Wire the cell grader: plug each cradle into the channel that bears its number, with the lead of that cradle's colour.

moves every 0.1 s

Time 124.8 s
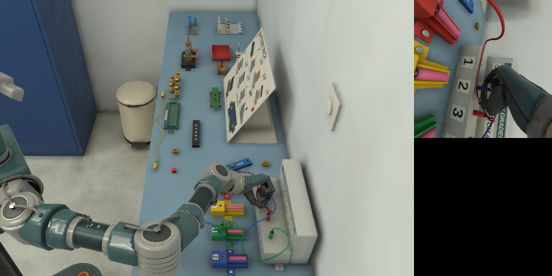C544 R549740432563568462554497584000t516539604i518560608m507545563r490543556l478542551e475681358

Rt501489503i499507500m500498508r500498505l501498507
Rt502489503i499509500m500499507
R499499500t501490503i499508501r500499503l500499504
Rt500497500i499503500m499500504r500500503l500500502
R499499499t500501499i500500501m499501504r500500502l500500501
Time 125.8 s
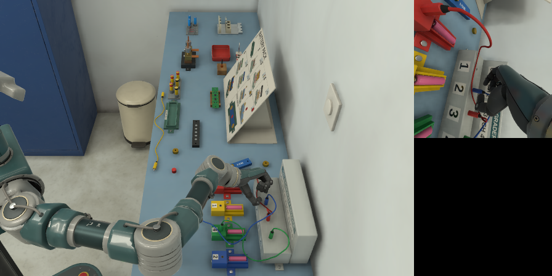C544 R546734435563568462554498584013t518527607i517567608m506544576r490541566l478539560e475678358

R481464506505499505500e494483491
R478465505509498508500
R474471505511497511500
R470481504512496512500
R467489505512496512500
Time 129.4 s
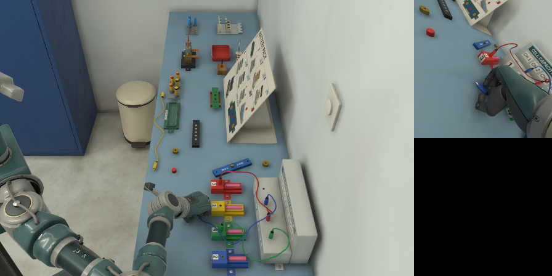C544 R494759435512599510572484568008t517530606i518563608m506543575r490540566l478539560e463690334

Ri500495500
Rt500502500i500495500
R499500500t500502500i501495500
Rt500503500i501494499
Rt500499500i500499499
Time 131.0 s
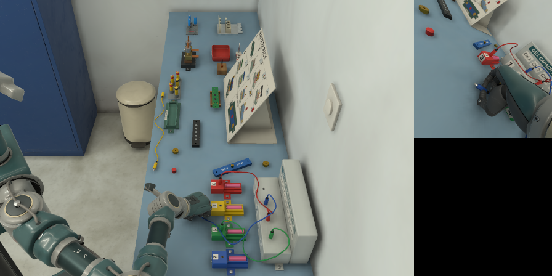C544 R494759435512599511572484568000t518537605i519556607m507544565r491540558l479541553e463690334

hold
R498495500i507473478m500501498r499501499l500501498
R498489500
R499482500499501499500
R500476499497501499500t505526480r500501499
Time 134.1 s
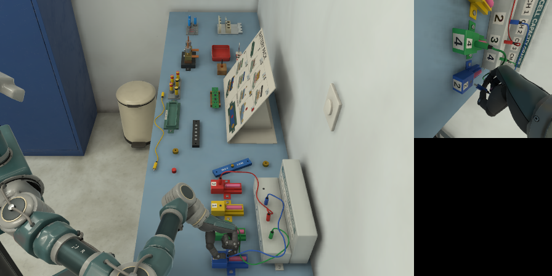C544 R517743386526561425588517544000t517538605i519557608m506545563r490543556l478542551e464684335

R503504499
R501504499
R499504501500500499500
R497504502
R497503502
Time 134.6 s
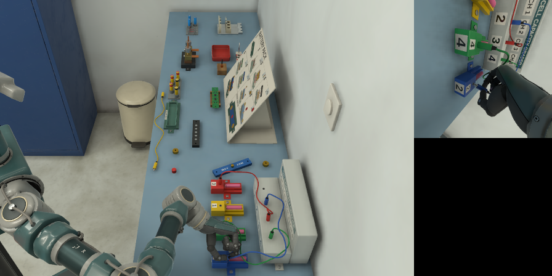C544 R517746386527561425588515545000t517538605i519557608m506545563r490543556l478542551e464685335

R496503502
R495503503
R494501504502500498500
R492500506504500497500
R491500507505499496500
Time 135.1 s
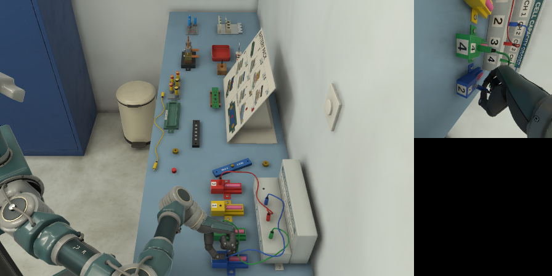C544 R516746388529563428589510545000t515538605i518557608m506545563r490543556l478542551e464685335

R491500508505499496500
R492501507t507527478i508471475
R494502504501500500500
R496502503
hold
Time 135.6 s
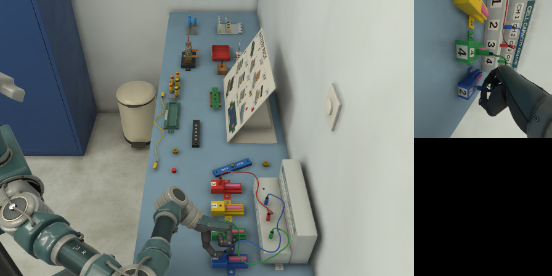C544 R515746390532564430589505545000t515539605i518558609m506545563r490543556l478542551e464685335

hold
R495503502502499499500
R494504503503499498500
R493505503503500498500t507526479i508469473
R494506502504500498500t507527478i508468473
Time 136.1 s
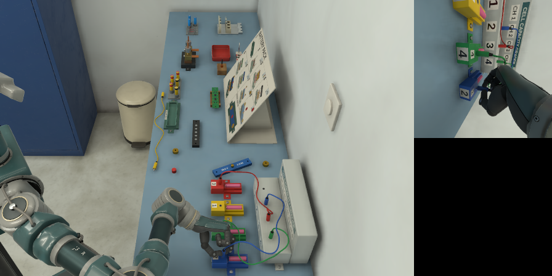C544 R514746391534566433589500546000t514539605i518559609m506545563r490543556l478542551e464686334

R495508500503500498500
R496510499502500499500
R497511499
R498511498
hold
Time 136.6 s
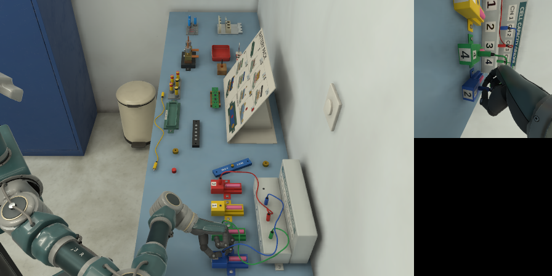C544 R513748390536567435589496546000t513540604i518560609m506545563r490543556l478542551e463687333

R497510499
hold
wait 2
R500504500t509522483i508469476m500499501r500500501l500500501
R503499500t507511494i504481488m500499505r500498503l501498502
R503498500t505495502i501499497m500500507r500498506l501498505
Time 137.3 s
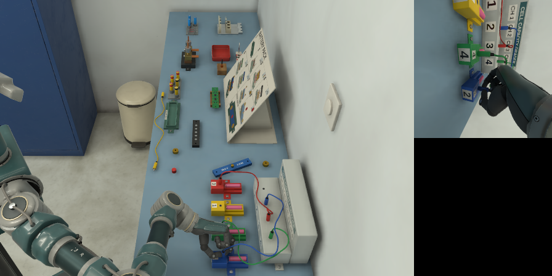C544 R514748390535567435589497546000t515538605i518558609m507544566r490541557l479541552e463687333

Rt503489502i499507499m500499509r500498509l501498507
Rt503489502i499510499m500499507r500499508l500499506
Rt502490501r499500506
Rt501497500i500503500r499500504l500500502
Ri500499500m499501503
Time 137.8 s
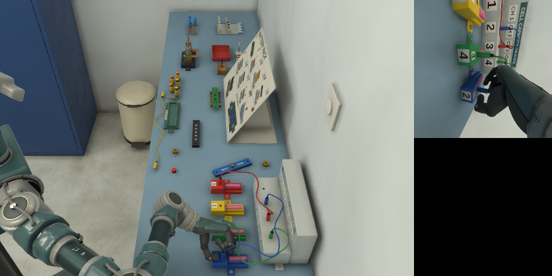C544 R514748391535567435589498546014t518526607i518567608m507543573r490540567l479539559e463687333

R498498502t499502499i500499500m499501503
R496494506t499501500r500501501
R493485510r500501500
R490476513m501500500r500500498
R484468515502501499500m500500499
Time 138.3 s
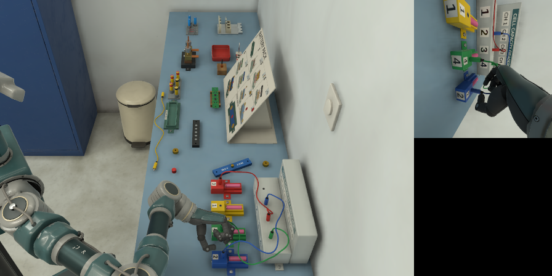C544 R512742394535567435589498546013t517527607i518567608m506544575r490540568l479539560e464685335

R477464516504503499500m500500499e503487505
R469467518507505498500e505485509
R465473521508506498500
R467482527509506498500
R472491535509507498500e518485538
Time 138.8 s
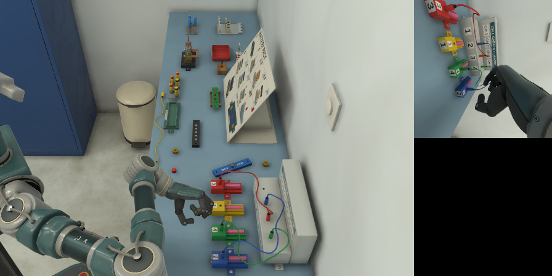C544 R496727406533575442592489537013t517527607i518566608m506544574r490540567l479539560e468678344

R477499542509507498500e518477552
R480504547509507497500e515471559
R481506548510507497500e509471561
R481506548510506498500e502471562
R482506547510506498500e496473562
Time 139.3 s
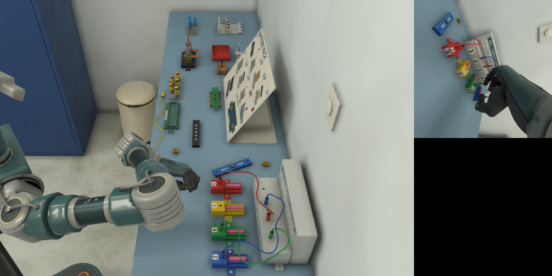C544 R485729433530583453595478522013t517527607i518566608m506544574r490540567l479539560e475663376

R482506548510507497500e491475562
R482506548510507497500e488482559
R481506548510506498500e485487555
R482506548510506498500e485496550
R482506548510506497500e483500549
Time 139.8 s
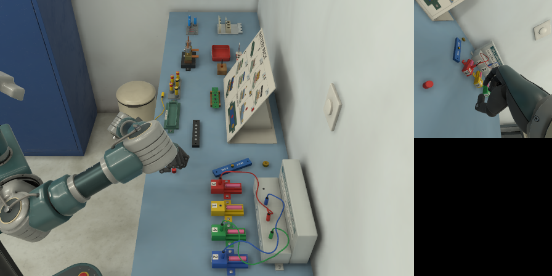C544 R475733460529589466596471505013t517527607i518566608m506544574r490540567l479539560e468655408

R481507548510506498500e481501547
R481506548510506498500e482507543
R482506548510506497500
R482506548510506497500
R482506548510506497500e488530534
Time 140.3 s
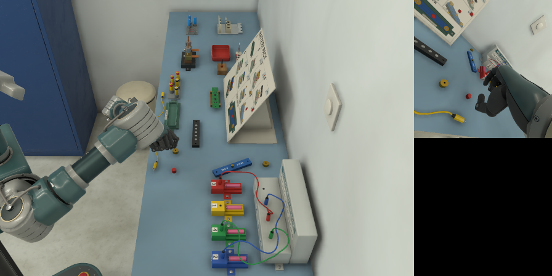C544 R465737487530593479594467488013t517527607i518566608m506544574r490540567l479539560e457660432

R482506547510506497500e493542529
R484506542509505498500e492543526
R486506536507504498500e489537522
R489504527506503498500e489529518
R492502519504502499500e491519512
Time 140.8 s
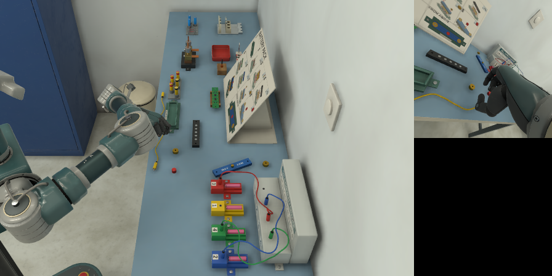C544 R458740508531594489591467475013t517527607i518566608m506544574r490540567l479539560e452679445

R496501509503501499500e495509506
Re499505502
hold
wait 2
R499499500
R500499499
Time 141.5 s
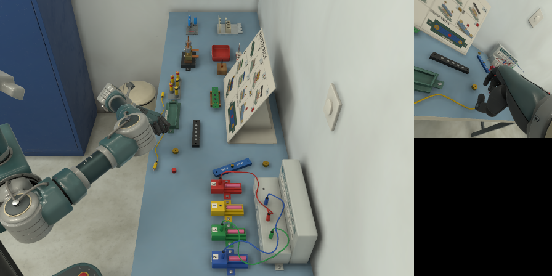C544 R458740509532594490591467474013t517527607i518566608m506544574r490540567l479539560e450682447

hold
hold
hold
B501502500
B505509500
B512519500
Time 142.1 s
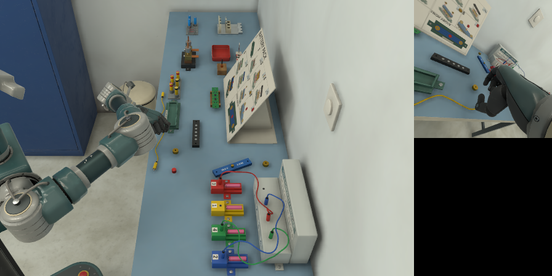C544 R458740511532594491591467474013t517527607i518566608m506544574r490540567l479539560e451682448

B518529500
B523538500
B527545500
B530550499
B533554499
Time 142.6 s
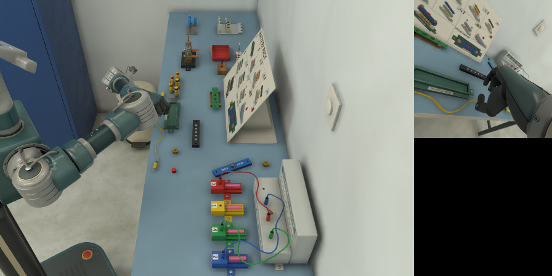C544 R456740535532594490591467474013t517527607i518566608m506544574r490540567l479539560e449682473

B534556499
B534556500
B532553500
B530550500
B527545499
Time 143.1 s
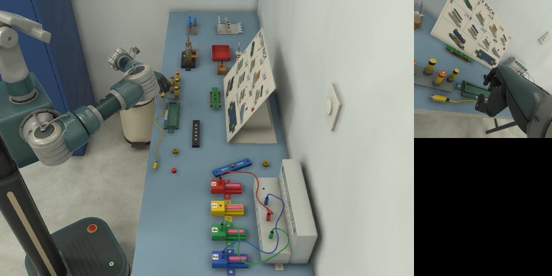C544 R454740573532594490591467474013t517527607i518566608m506544574r490540567l479539560e447682508

B523538499
B519530500
B513521500
B507512500
hold
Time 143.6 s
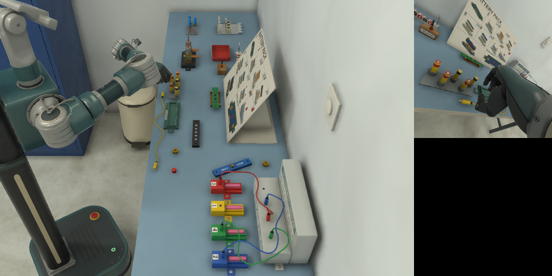C544 R453740588532594490590467474013t517527607i518566608m506544574r490540567l479539560e446682525

hold
hold
hold
hold
hold
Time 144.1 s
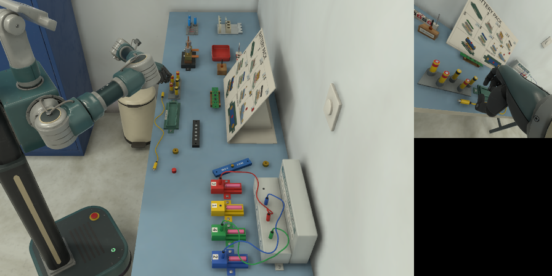C544 R453740587532594490591467474013t517527607i518566608m506544574r490540567l479539560e446682525

hold
hold
R499508500501500503500e504510497
R498518500502500507500e507523496
R498528501504501510500
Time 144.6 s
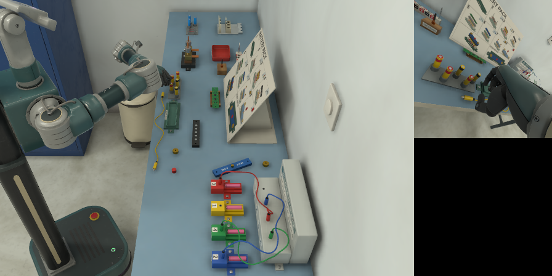C544 R453746587525596492593474473013t517527607i518566608m506544574r490540567l479539560e448686524

R498532501504501511500
R499528500503500508500e506529493
R499521500502500504500
R499514500
R499508500
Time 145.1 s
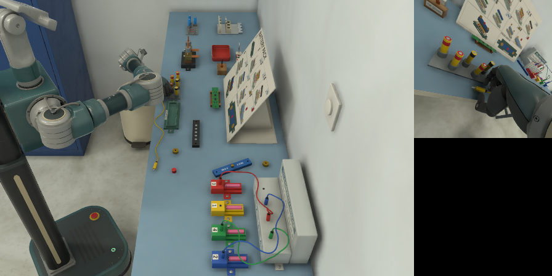C544 R452757588515599495594484471013t517527607i518566608m506544574r490540567l479539560e450698521

R498505499
R499503499
hold
hold
Rt500504500i500495500
hold
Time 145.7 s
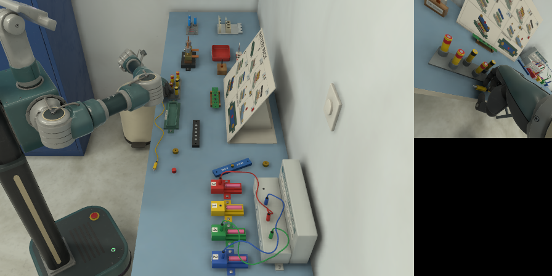C544 R452759588515599496594484471009t517530606i518564608m506544574r490540567l479539560e450698521

Ri500495500
R499500499t500502501i500495500
Ri500495500
Rt500501501i500495500
Rt500502500i501495500
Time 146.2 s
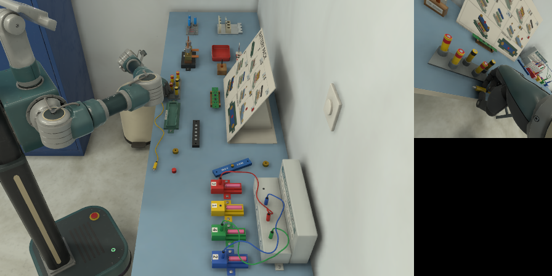C544 R452759588515599496594484471003t517533606i518559608m506544574r490540567l479539560e450698521

Ri500500499
R500501500t501510495i502489494m500500499r500500498l500500499
Rt503521487i505480485m500500497r500500497l501500497
Rt505527479i507473477
Rt504526481m500500497r500500497l501501497
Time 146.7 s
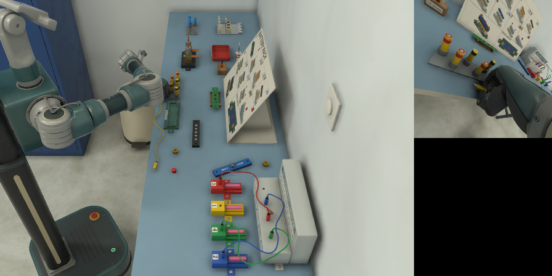C544 R452759588515599495594484471000t519537604i519556607m506544571r490540564l479539557e450699521

Rt504527481i507473478m500500497r500500497l501500497
R499501499m500500497
Ri507473477m500500497r500500497l500500498
R499501500m500500497l500500498
R499502500m500500497r500501497l500500498
hold
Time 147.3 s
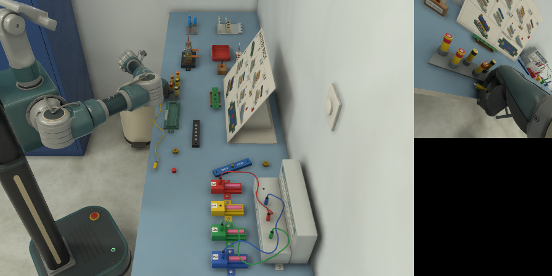C544 R452759588515599496594484471000t519538605i519557608m506544566r490540559l479539553e449699522

Rm500500497r500501498l500501498
hold
hold
R499495499m500501499r500501499l500501499
R498489499
R498481497
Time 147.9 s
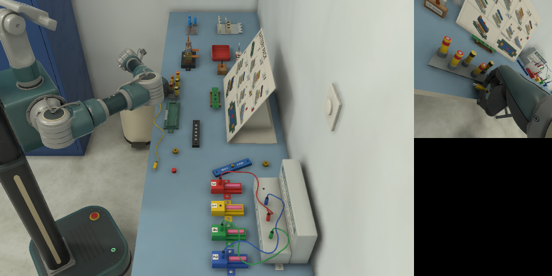C544 R452757588515599496594484471000t519538605i519557608m506544563r490541557l478541551e450697521

R498473494t503526481r500501499l500501500
R501465485500498499500
R503460476499497498500
R505456471499497497500e515459479
R505455470499497497500e511446477
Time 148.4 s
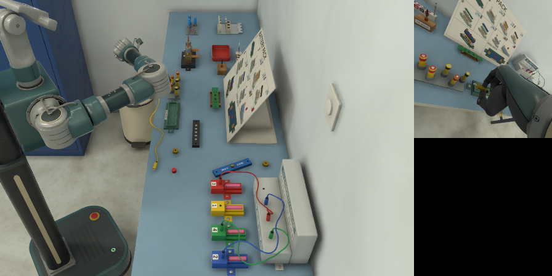C544 R454736577519598496595481475000t519538605i519557608m506545563r490542556l478542551e456683514

R505455470499497498500e506441474
R505456470499497498500e501439471
R505455470499497498500e495438468
R505455469499497498500e489440466
R505456469498497498500e484443463
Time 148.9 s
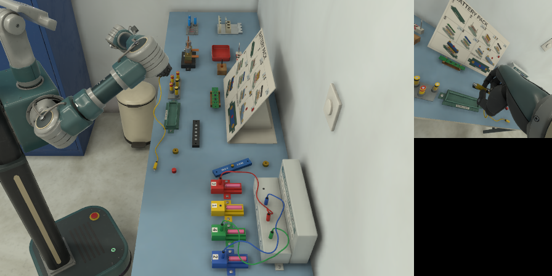C544 R457711560523597496595477482000t519538605i519557608m506545563r490542556l478542551e456650497

R506457469498497497500e479446460
R507457468499497497500e481456457
R508458468499497498500e494476454
R509459467499496498500e502490453
R510460467499496498500
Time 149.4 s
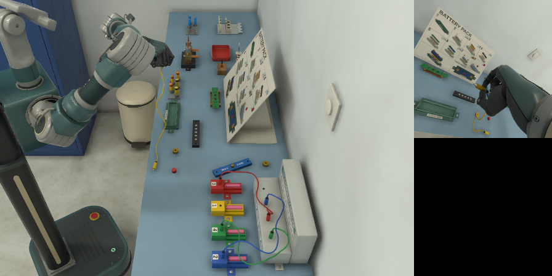C544 R463689542528596497595472489000t519538605i519557608m506545563r490542556l478542551e450631472

R511463467499496497500i507472475r499501500
R514468467499494497500
R521477467500490498500
R527486468500487499500
R528494471499486500500
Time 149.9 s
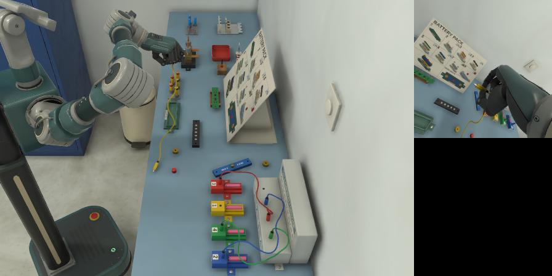C544 R475676524531595502595469505000t519538605i519557608m506545563r489543556l478542551e452635443

R526499475500486500500e503528451
R519500482500489499500
R512499488500492499500
R505499495
hold
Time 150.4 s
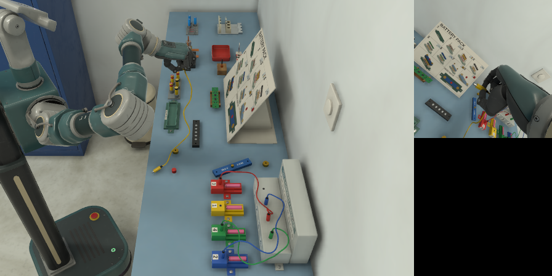C544 R483676517530595506593469520000t519538605i519557608m506545563r489543556l478542551e453646426

hold
R499500500
hold
hold
hold
R498499501 B499499500
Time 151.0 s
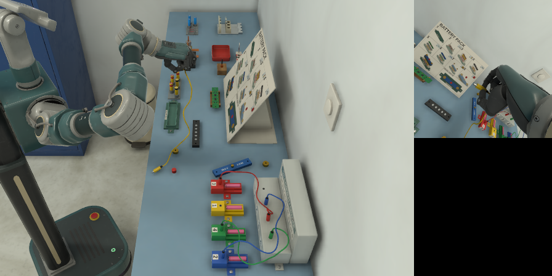C544 R483676517530595506593469520000t519538605i519557608m506545563r489543556l478542551e453646426

B496493500
Rt502525482 B490484499
B483474499
B478466499
B474460499
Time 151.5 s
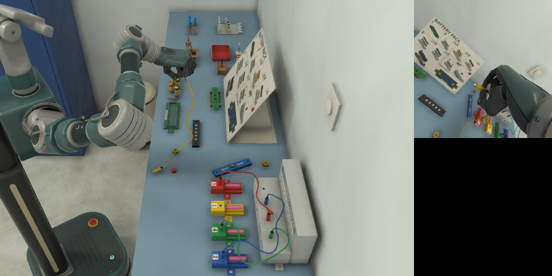C544 R484676505530595506593469519000t517538605i519557608m506545563r489543556l478542551e453646414

B471455499
B469452499
B468451499
B468452499
B470455499
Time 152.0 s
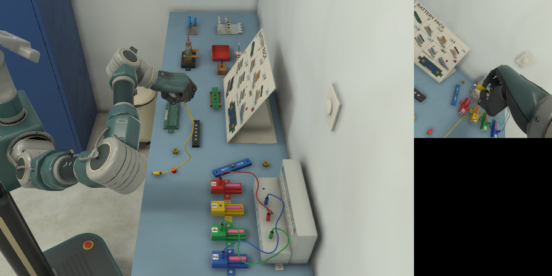C544 R485676473530595506593469519000t517538605i519557608m506545563r489543556l478542551e454646383

B473459499
B477465499
B482471499
B487480499
B493489500
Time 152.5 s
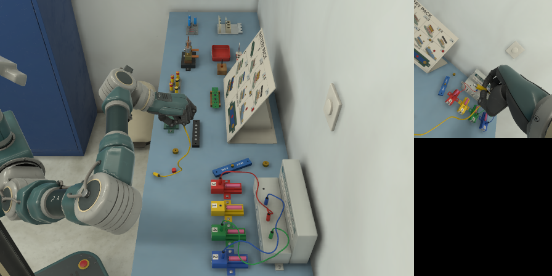C544 R485676451530595506593469519000t517538605i519557608m506545563r489543556l478542551e454646361

hold
hold
hold
hold
hold
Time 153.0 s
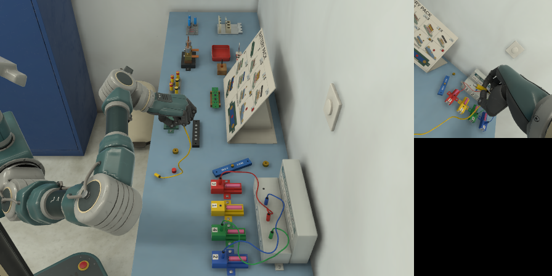C544 R485676451530595506593469519000t516538605i519557608m506545563r489543556l478542551e454646360

hold
hold
hold
hold
hold
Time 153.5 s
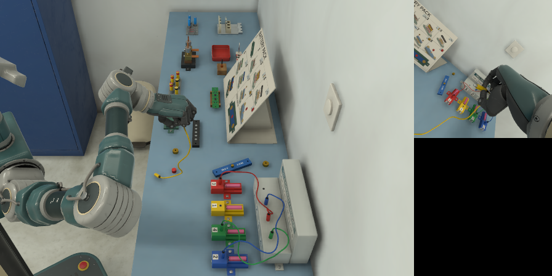C544 R485676450530595506593469519000t516538605i519557608m506545563r489543556l478542551e454646360

hold
hold
R500500499
R506501494500499500500
R515503487500498500500t505525483i507472474
R525505479500496500500
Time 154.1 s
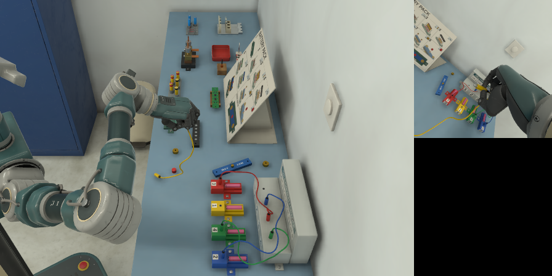C544 R489676447530595506593469520000t516538605i519557608m506545563r489543556l478542551e454649357

R532507474500495500500
R536508471500495500500
R538509471500494499500
R537511475498493499500e494524480
R534514481495493498500
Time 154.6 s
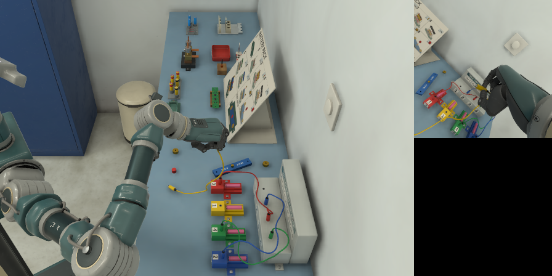C544 R509682432529595508590470531000t516538605i519557608m506545563r489543556l478542551e452665343

R530516490491493498500
R527519497489493498500
R524521504486493497500
R521522509484493496500
R519523512484493496500
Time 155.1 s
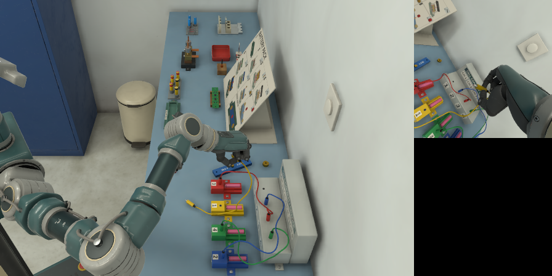C544 R524693431533594490584476549000t516538605i519557608m506545563r489543556l478542551e456665348

R520524512484492496500
R520525511483492496500
R520524511483492496500e512492526
R519524512483492496500
R519524512483492497500
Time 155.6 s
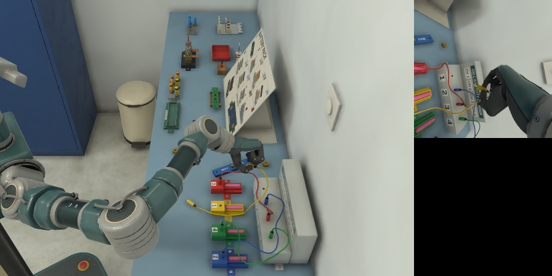C544 R537706436542584467574489567000t516538605i519557608m506545563r489543556l478542551e463661361

R520525512483492497500
R520524512484492496500
R520524512484492496500
R519524511484493496500
R517526510486494497500
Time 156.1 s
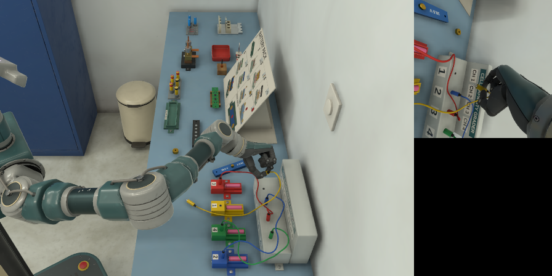C544 R549720442553568449563508577000t516538605i519557608m506545563r489543556l478542551e469662378

R514527507488495498500
R510527503493496498500t506525484
R506525500
R502519499
R501513500
